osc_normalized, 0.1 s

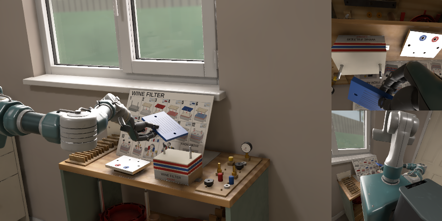R 586 -239 199, 99 -11 -13, -8 39 -92, 5, tips 15 37 125, 24 57 125, 6 57 126, -10 42 56, -22 42 51. Base. Camera -225 -1524 701, 54 80 -27, 82 -57 -7

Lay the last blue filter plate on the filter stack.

[0.030, -0.098, -0.050, -0.145, -0.027, 0.096, 1.00, -0.006, -0.002, -0.003, 0.000, 0.000, 0.000, 0.000, 0.000, 0.000, 0.000, 0.000, 0.000, 0.000, 0.000, 0.000, 0.000, 0.000, 0.000]
